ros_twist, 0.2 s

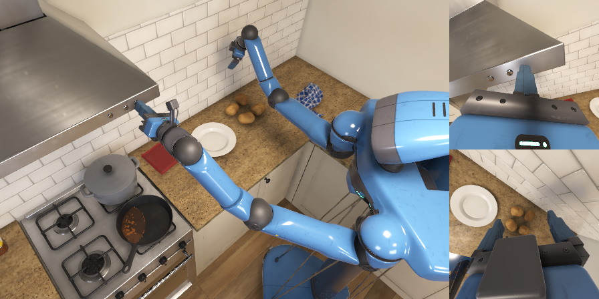R 526 -782 476, 31 -40 -86, -7 -92 39, 94. L 800 -70 780, 71 -71 -1, -61 -61 -50, 0. Camera 552 605 1426, -1 -63 -77, -100 -4 4

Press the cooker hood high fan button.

right_twist: {linear: {x: 0.002, y: 0.001, z: 0.000}, angular: {x: 0.00, y: 0.00, z: 0.00}}
right_gripper: {position: 0.094}
left_twist: {linear: {x: 0.038, y: -0.038, z: 0.000}, angular: {x: 0.00, y: 0.00, z: 0.00}}
left_gripper: {position: 0.000}
